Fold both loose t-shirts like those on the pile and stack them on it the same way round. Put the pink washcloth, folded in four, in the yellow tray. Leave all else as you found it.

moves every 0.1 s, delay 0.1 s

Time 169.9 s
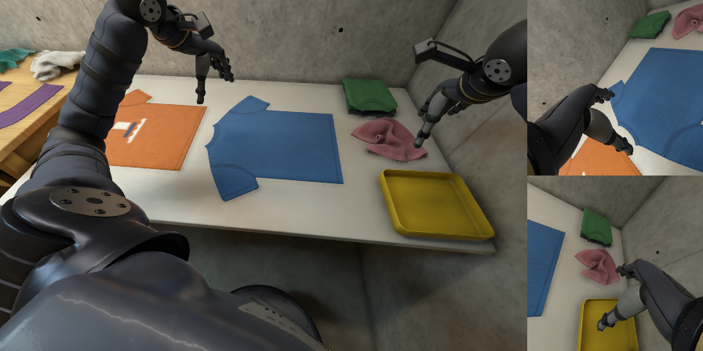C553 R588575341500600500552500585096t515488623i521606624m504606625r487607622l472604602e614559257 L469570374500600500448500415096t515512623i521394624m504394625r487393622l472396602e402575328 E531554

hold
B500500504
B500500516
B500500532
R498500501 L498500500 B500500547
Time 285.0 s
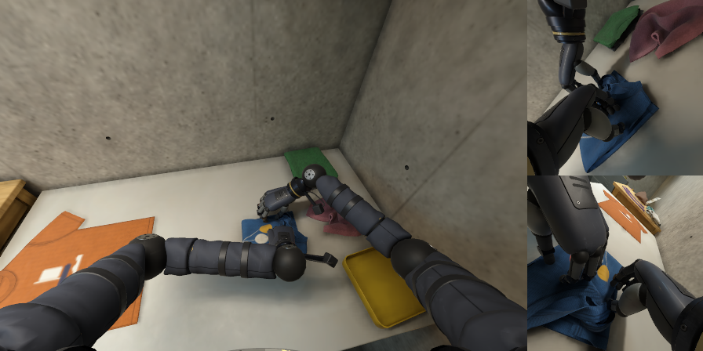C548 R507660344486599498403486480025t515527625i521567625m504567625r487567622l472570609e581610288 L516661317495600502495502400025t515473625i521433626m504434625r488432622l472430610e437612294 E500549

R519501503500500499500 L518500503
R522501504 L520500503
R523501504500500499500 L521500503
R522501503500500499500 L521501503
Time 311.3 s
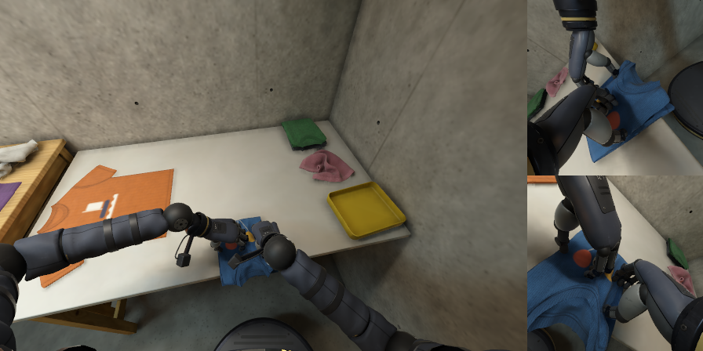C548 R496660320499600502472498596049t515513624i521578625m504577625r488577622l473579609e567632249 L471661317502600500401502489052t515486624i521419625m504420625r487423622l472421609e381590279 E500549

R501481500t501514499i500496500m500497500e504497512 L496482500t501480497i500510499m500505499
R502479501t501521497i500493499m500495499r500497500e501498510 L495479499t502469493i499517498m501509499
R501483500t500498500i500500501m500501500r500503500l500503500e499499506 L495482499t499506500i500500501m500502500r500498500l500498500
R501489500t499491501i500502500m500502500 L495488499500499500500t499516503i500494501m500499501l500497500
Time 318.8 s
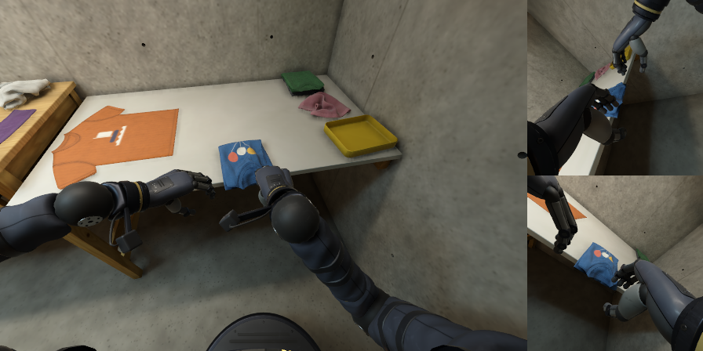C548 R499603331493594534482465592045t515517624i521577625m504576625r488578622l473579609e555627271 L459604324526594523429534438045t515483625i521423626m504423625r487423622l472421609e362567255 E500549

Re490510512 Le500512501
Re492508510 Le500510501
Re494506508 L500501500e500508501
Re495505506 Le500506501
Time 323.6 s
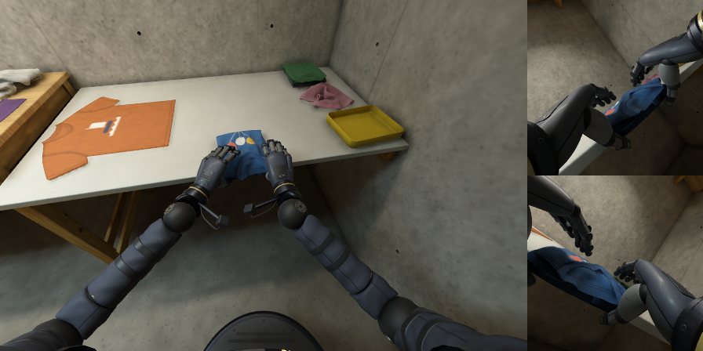C548 R502614370484557580489418556084t515497624i521596625m504597625r488597622l473595607e570627264 L475614363535558574476582448085t515503625i521403626m504403625r487403622l472402606e400620256 E500549

R500488500 L500488500e494494506
R500492500 L500492500e496496504
Le498499501
hold
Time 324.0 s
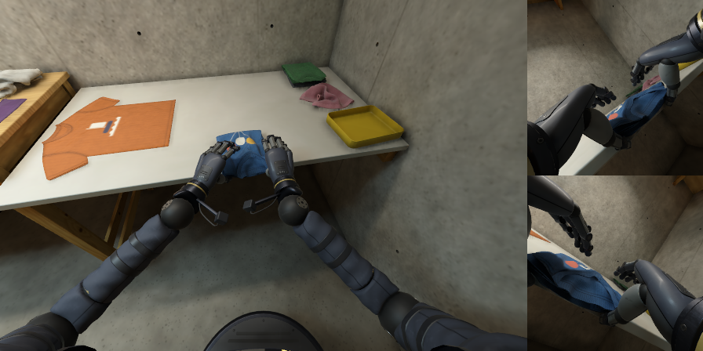C548 R502610370484557580489418556084t515497624i521596625m504597625r488597622l473595607e571627266 L475611363535558574476582448085t515503625i521403626m504403625r487403622l472402606e398619258 E500549

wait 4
R500500499t500507500i500494500m500495500r500496500l500494502 L500500499t500496500i500504500m500505500r500504500l500501500
L499500499
R501500499t500507500i500494500m500494500r500496500l499494501 L499500499t500496500i500504500m500505500r500504500
R501501498t500507500i500494500m500495500r500496500l499498500 L499501499t500496500i500504500m500505500r500504500l500507503
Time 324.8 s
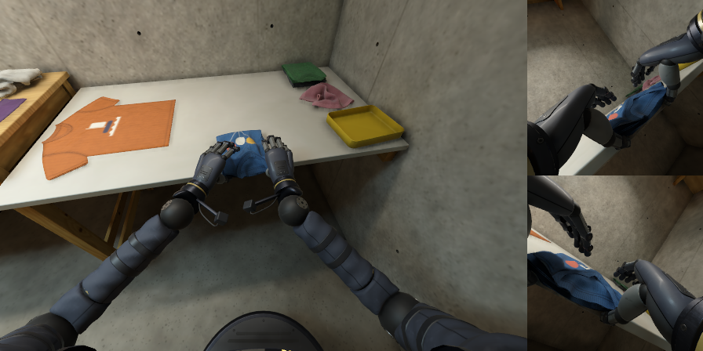C548 R502610369484557580489418556074t515503624i521591625m504592625r488593622l474586610e571627266 L475611363535558574476582448077t515500625i521407626m504407625r487406622l472403606e398619257 E500549

Rt500507500i500494500m500495500r500496500l499501499 L499501498t500496500i500504500m500505500r500504500l500515503
R500500499t500506500i500494500m500495500r500496500 Lt500496500i500504500m500505500r500504500l501513503
R500500499t500505500i500494500m500495500r500496500l499503498 L499501499t500496500i500504500m500505500r500504500
R500501498t500505500i500495500m500495500r500496500l499503498 L499501499t500496500i500504500m500505500r500505500l500506500
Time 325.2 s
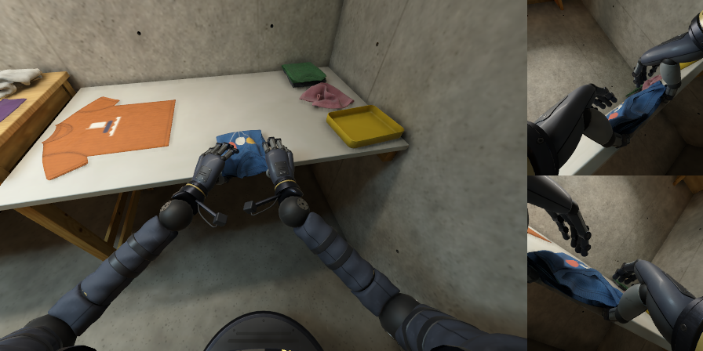C548 R502611369484557580489418556060t515510624i521584625m504586625r488589622l473583611e571627265 L474611362535558574476582448068t515495625i521412626m504413625r487411622l473417609e398619257 E500549

Rt500505500i500495500m500495500r500495500l499506498 L499501498t500496500i500504500m500505500r500505500
R500500499i500495500m500495500r500495500l499508498 Lt500496500i500504500m500505500r500505500l500504500
R501500499t500504500i500495500m500495500r500495500 L499501499t500496500i500505500m500505500r500505500l500505500
R501501498i500495500m500495500r500495500 L499501499t500496500i500505500m500505500r500505500l500505500
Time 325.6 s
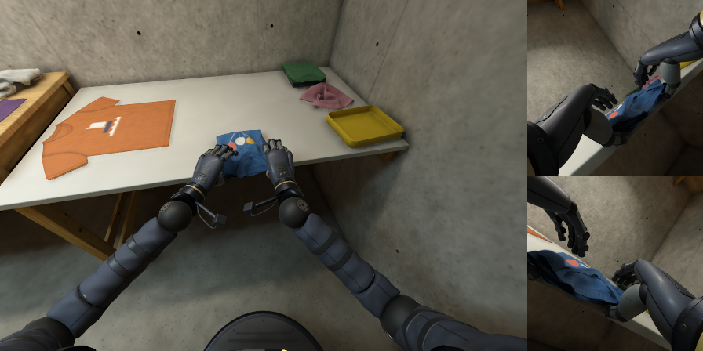C548 R502611368484557580489418556049t515515624i521577625m504580625r488583622l473587610e571627264 L474611362535558574476582448058t515491625i521417626m504419625r487417622l472422609e398619256 E500549

Rt500503500i500495500m500495500r500495500 L499501499t500496500i500505500m500505500r500505500l500505500
R500500499t500503500i500495500m500495500r500495500 L499500499t500496500i500505500m500505500r500505500l500505500
R500501499t500503500i500496500m500495500r500495500 L499501499t500495500i500505500m500505500r500505500l500505500
R500501498t500503500i500495500m500495500r500495500 L499501498t500495500i500505500m500505500r500505500l500505500
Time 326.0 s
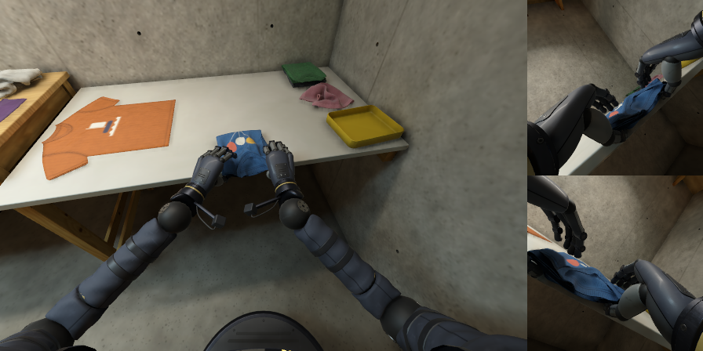C548 R503611368484557580489418556039t515519624i521571625m504574625r488577622l472590609e571627264 L473612361535558574476582448047t515486625i521423626m504426625r487423622l472429609e397619255 E500549

Rt500503500i500496500m500496500r500495500 Lt500495500i500506500m500505500r500506500l500505500
R500501498t500503500i500496500m500496500r500495500 L499500499t500495500i500506500m500505500r500506500l500505500
Rt500503500i500496500m500496500r500495500 L499501499t500495500i500506500m500505500r500506500l500505500
R501501499t500503500i500496500m500496500r500494500 L499501498t500494500i500506500m500505500r500506500l500505500
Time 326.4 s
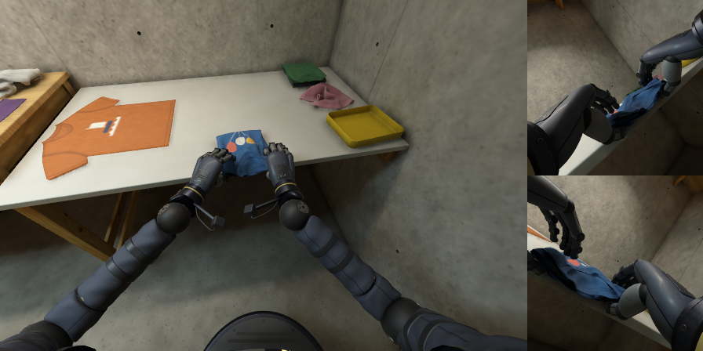C548 R503612367484557580489418556030t515522624i521566625m504568625r488570622l472590609e571628263 L473612361535558574476582448034t515480625i521430626m504432626r487430622l472436609e397619254 E500549

R501500499t500503500i500495500m500496500r500494500 Lt500494500i500506500m500505500r500506500l500505500
R501500498t500503500i500495500m500496500r500494500 L499500499t500494500i500506500m500506500r500506500l500505500
R500501498t500503500i500495500m500496500r500494500 L499500499t500494500i500506500m500506500r500506500l500505500
Rt500503500i500495500m500495500r500494500 L499501498t500494500i500506500m500506500r500506500l500505500
